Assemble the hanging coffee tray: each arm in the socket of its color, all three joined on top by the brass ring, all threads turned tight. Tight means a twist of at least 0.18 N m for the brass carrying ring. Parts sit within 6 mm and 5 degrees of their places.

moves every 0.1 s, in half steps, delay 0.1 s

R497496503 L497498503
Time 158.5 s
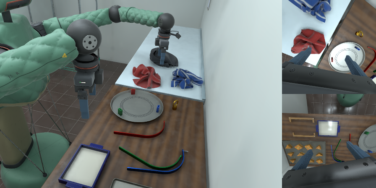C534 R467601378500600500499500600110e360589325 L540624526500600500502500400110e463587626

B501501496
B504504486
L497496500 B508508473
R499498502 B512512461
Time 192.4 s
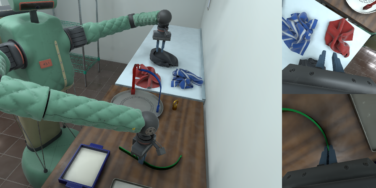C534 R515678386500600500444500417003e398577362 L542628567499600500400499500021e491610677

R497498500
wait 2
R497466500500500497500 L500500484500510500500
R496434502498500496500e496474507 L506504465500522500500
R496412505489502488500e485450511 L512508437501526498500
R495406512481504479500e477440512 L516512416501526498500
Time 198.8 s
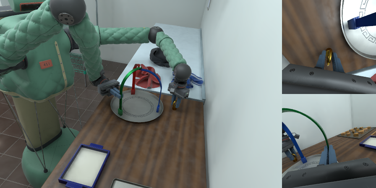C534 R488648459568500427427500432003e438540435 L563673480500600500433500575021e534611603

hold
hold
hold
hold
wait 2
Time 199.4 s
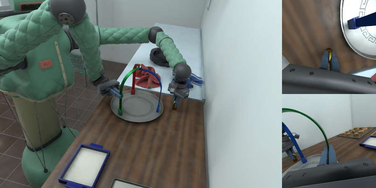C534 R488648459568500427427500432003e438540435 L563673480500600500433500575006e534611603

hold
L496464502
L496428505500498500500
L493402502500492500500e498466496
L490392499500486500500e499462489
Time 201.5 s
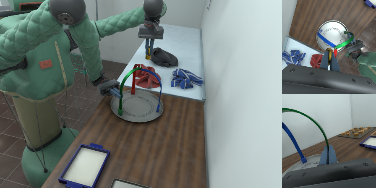C534 R488648459568500427427500432003e438540435 L514598481500600500401500487007e526571602

L465518502500472500500e502504501
L479524500500476500500e503508500
L490516499500454500500e499498502
L496502499500430500500e496490502
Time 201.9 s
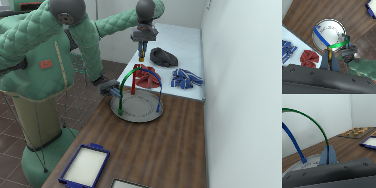C534 R488648459568500426426500432003e438540435 L509602481500600500408500461007e525570603

L496494499500450500500
L496496499500482500500
hold
hold
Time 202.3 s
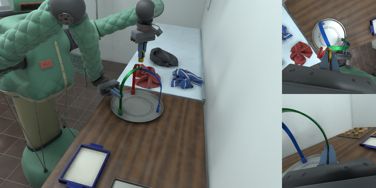C534 R488648459568500427427500432003e438540435 L509602481500600500419500441007e525568603

L497508497
L498520496
L498522496
L498520499
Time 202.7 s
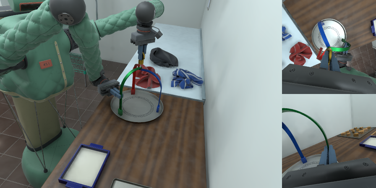C534 R488648459568500427427500432003e438540435 L509606480500600500419500441007e525570603

L497516500
L496514499500508500500
L496508499500542500500e507518495
L497500500500580500500e510524495
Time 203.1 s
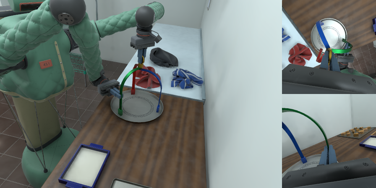C534 R488648459568500427427500432003e438540435 L509609480500600500412500452007e526572603

L498500499500598500500
L498500499500598500500e513534490
L497500497500600500500
L497500497500600500500e511530491
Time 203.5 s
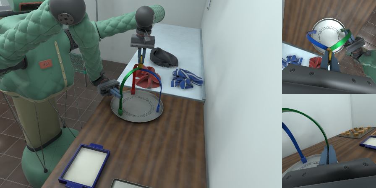C534 R488648459568500427427500432003e438540435 L509609480500600500403500524007e528578602

L497500500500600500500
L497500500500600500500e511532493
L498500499500602500500
L498500499500600500500e509528489
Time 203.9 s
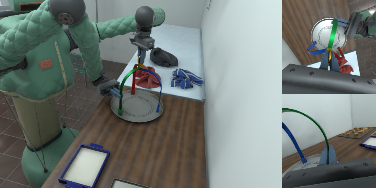C534 R488648459568500427427500432003e438540435 L509609480500600500447500585007e530583600

L497500500500600500500
L497500500500600500500
L498500499500600500500e509532489
L498500499500600500500
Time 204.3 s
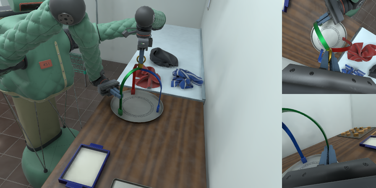C534 R488648459568500427427500432003e438540435 L509609480500600500519500598007e532588598

L498500499500600500500e505520494
L498500499500598500500e499496502
L498500499500598500500e500500503
L497500500500600500500
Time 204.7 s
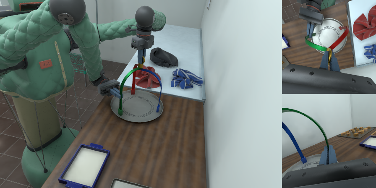C534 R488648459568500427427500432003e438540435 L509609480500600500581500559007e532588598

L498500499500600500500e506526492
L498500499500592500500
L497500497500560500500
hold
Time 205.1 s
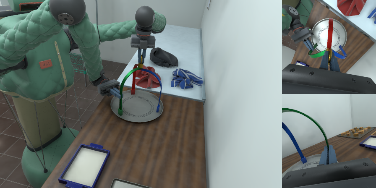C534 R488648459568500427427500432003e438540435 L509609480500600500600500500007e533592597

hold
hold
L497500500500500500540
L497500500500500500540
L498500499500500500540
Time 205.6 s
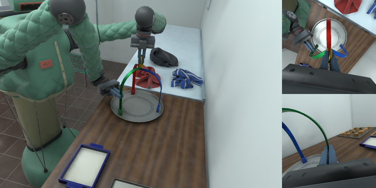C534 R488648459568500427427500432003e438540435 L509610481500600500600500498023e533593597

L497498497500500500535
hold
hold
L497496500500474500500
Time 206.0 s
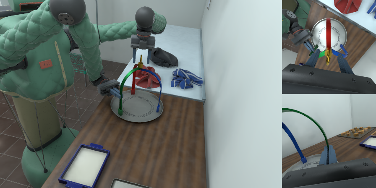C534 R488648459568500427427500432003e438540435 L509610480500600500600500498058e533593597

L497496500500430500500e496488507
L497496500500402500500
L496496499500394497500e495480506
L496498499501392498500
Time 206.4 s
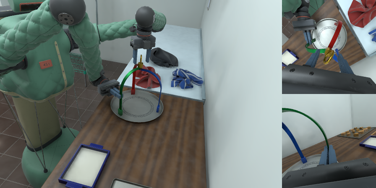C534 R488648459568500427427500432003e438540435 L509610480500600500581500559058e532588598

L497496500500388500500e494480508
L498496499500390500500
L497494500500390500500e494480508
L496496499500392500500
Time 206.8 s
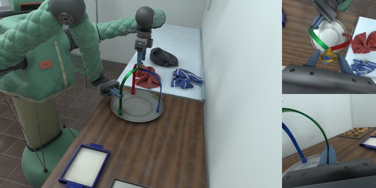C534 R488648459568500427427500432003e438540435 L509609480499600501509499600058e530583600

L497496497498392499500e492478506
L497498497501390498500
L497494500500392500500e492478506
L497496500500388500500
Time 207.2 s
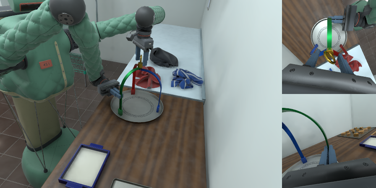C534 R488648459568500427427500432003e438540435 L509609480500600500432500574058e528576602

L497496500500390500500e492480504
L497496497500390500500
L496496499500392500500e492478504
L496498499500390500500
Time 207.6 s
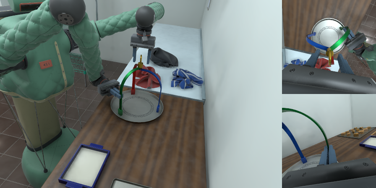C534 R488648459568500427427500432003e438540435 L509609480499600500400499498058e525570603

L497496500500392500500e490476502
L498498499500392500500
L497496500500390500500e489476501
L496496499500392500500
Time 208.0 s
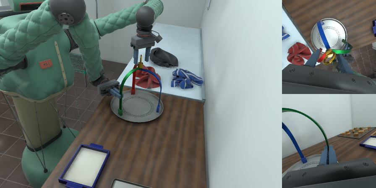C534 R488648459568500427427500432003e438540435 L509609480499600500434500425058e523564605

L496496499501392498500e487472500
L498498499501392498500
L498496499500390500500e484470500
L497496500500392500500
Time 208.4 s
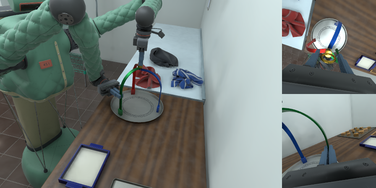C534 R488648459568500427427500432003e438540435 L510609480500600500512500401058e519556605

L496496499498394499500e486472498
L496498499498394499460
L497496500500390500460e483468496
L497498500500416500460
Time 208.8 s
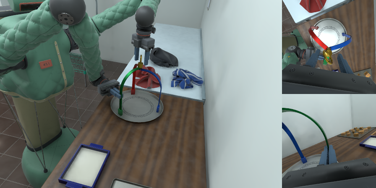C534 R488648459568500427427500432003e438540435 L510609480500600500581500441035e514549606

L496496499500458500465
hold
hold
hold
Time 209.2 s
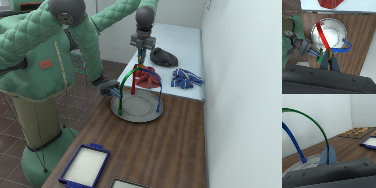C534 R488648459568500426426500432003e438540435 L509609480500600500590500457007e513547606

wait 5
L496498499
hold
hold
hold
L497498500500546500500
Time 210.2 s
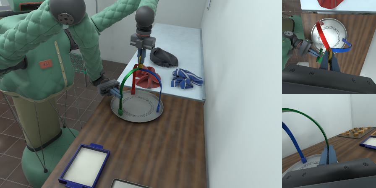C534 R488648459568500426426500432003e438540435 L509609480500600500590500457007e513547606

L497498500500592500500e524536494
L497498500500610500500
L497498497500610500500e525542495
L497496497500610500500
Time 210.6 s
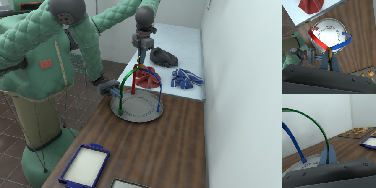C534 R488648459568500427427500432003e438540435 L509609480500600500544500410007e518554605

L496496499498608499500e522542495
L497498500498610499500
L497496500500608500500e519538493
L498496499500608500500
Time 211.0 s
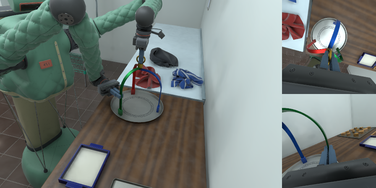C534 R488648459568500427427500432003e438540435 L509609480500600500463500407007e522562605

L497498497498608499500e518536491
L496498499498610499500
L497498500500608500500e516534493
L497498500500610500500
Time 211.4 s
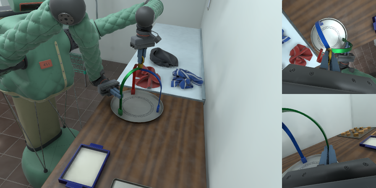C534 R488648459568500427427500432003e438540435 L509609480500600500407500464007e525569604

L497498497500610500500e515534492
L496498499500610500500
L496498499500608500500e513534490
L497498500500610500500
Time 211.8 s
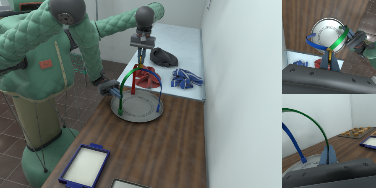C534 R488648459568500427427500432003e438540435 L509609480500600500411500545007e527575602

L497498500500610500500e513536490
L497498497500610500500
L497498497502610501500e512532489
L496498499502610501500
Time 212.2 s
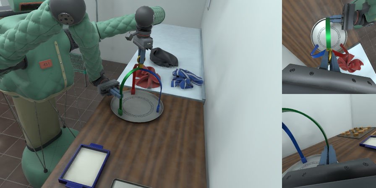C534 R488648459568500427427500432003e438540435 L509609480500600500474500596007e530581600

L497498500499610502500e509532492
L497498500500610503500
L497498500502610501500e511534491
L496498499502610501500
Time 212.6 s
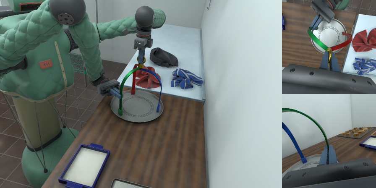C534 R488648459568500426426500432003e438540435 L509609480500600500554499584007e531587599

L496498499500610500500e509534489
L496498499500612500500e508530491
L498498499502600501540
L498498499500562500540
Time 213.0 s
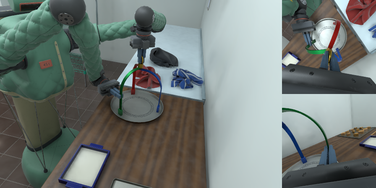C534 R488648459568500426426500432003e438540435 L509609481500600500599500517007e533592597

L496498499500522500540
L496496499500502500533
hold
hold
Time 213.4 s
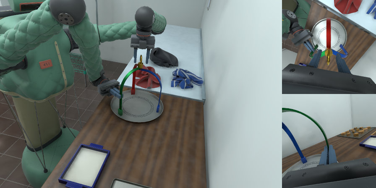C534 R488648459568500427427500432003e438540435 L509609480500600500600500498058e533593596

hold
hold
L496498499500454500500e498490506
L496498499500408500500
L497496500500392500500e495482509
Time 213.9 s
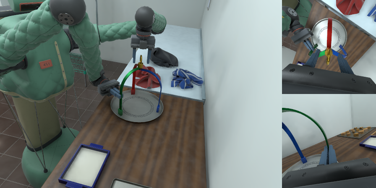C534 R488648459568500427427500432003e438540435 L509609480500600500597500523058e533590597

L497496500500390500500
L497496500500392500500e494482508
L498498499501390498500
L497496497501390498500e495480506
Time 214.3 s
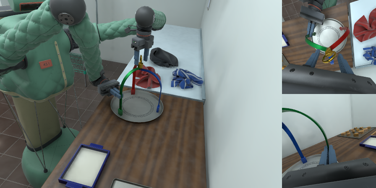C534 R488648459568500427427500432003e438540435 L509609480500600500549500587058e531585599

L496496499500390500500
L497496500498392499500e492478509
L497498500500390500500
L497496500500390500500e493482505
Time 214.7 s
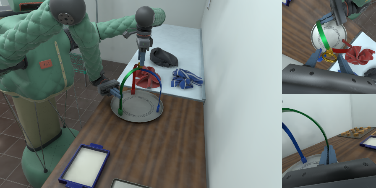C534 R488648459568500427427500432003e438540435 L509609480500600500468500595058e529579601

L497498497500392500500e492478506
L496496499500392500500
L496496499500390500500e492480504
L497498500500392500500
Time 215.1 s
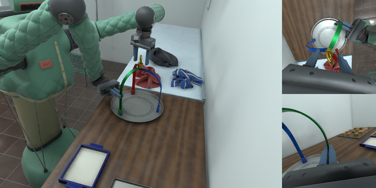C534 R488648459568500427427500432003e438540435 L509609480499600500408500539058e527573603

L497496500500392500500e490476505
L498496499500390500500
L497496497501388498500e490474499
L496498499500392500500
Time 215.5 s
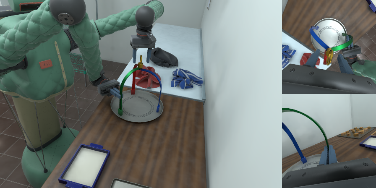C534 R488648459568500427427500432003e438540435 L509609480500600500409500458058e524566604

L497496500500392500500e489476504
L497496500500390500500
L496496499500392500500e487472500
L496498499500390500500
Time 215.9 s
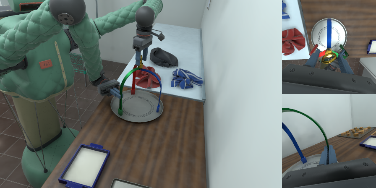C534 R488648459568500427427500432003e438540435 L509609480500600500469500405058e520560605

L497496500500390500500e486472498
L498498499500390500500
L497496497501392498460e485470496
L496498499501392498460
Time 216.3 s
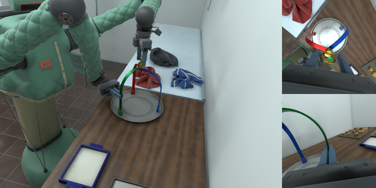C534 R488648459568500427427500432003e438540435 L509609480500600500551500414058e516552605

L497496500498400499460e483470499
L497498500498438499500
L497496500500480500462
hold
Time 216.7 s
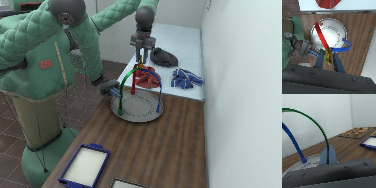C534 R488648459568500427427500432003e438540435 L509609480500600500590500457018e513547606

hold
hold
hold
hold
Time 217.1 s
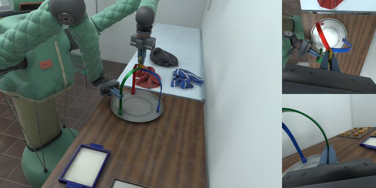C534 R488648459568500426426500432003e438540435 L509609480500600500590500457007e513547606

L496498499501546498500
L496498499500592500500e524538494
L498498499500608500500
L497496500500610500500e525544495
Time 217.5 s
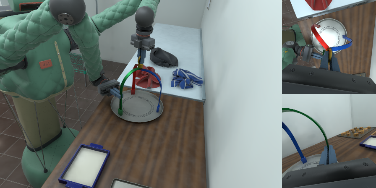C534 R488648459568500427427500432003e438540435 L509609480500600500563500422007e517553606

L497496500500610500500
L496498499500608500500e524540494
L497498497500608500500
L497496497500608500500e519538493
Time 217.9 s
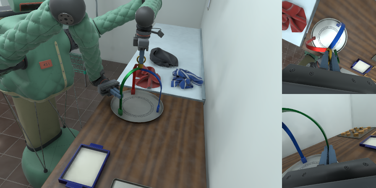C534 R488648459568500426426500432003e438540435 L509609480500600500484500401007e521560605

L497496500500610500500
L497498500500610500500e518538494
L496498499500610500500
L496496499500610500500e516534493
